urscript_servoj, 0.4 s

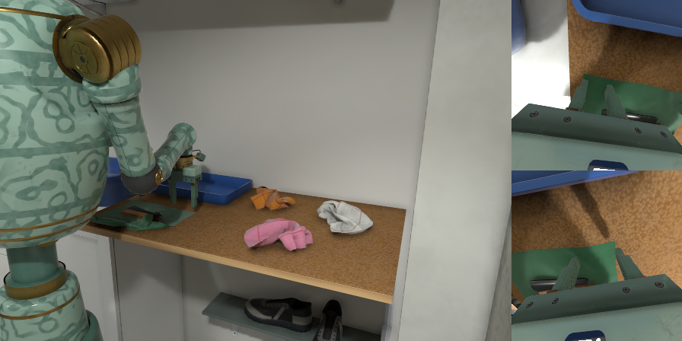R joints 23 -9 -15 82 129 131 144, 446 -96 39, 0 1 -100, 8 -100 -1, 66. L joints 34 9 -40 79 69 -122 74, 459 111 36, 0 -1 -100, -8 -100 1, 32. Torso joints 459. Base. Camera -486 -799 440, 87 42 -25, 43 -90 1
servoj([0.4089, -0.1647, -0.2668, 1.4292, 2.2596, 2.2919, 2.5200]) # right
rq_move(103) # right
servoj([0.5994, 0.1626, -0.6960, 1.3787, 1.1996, -2.1243, 1.2892]) # left
rq_move(180) # left
set_torso([0.459])
set_base([0.000, 0.000, 0.0000])

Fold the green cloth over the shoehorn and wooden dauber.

servoj([0.4094, -0.1638, -0.2557, 1.4144, 2.2803, 2.2573, 2.6153]) # right
servoj([0.5958, 0.1522, -0.6879, 1.3670, 1.1848, -2.1213, 1.3517]) # left
set_base([0.000, 0.000, -0.0002])
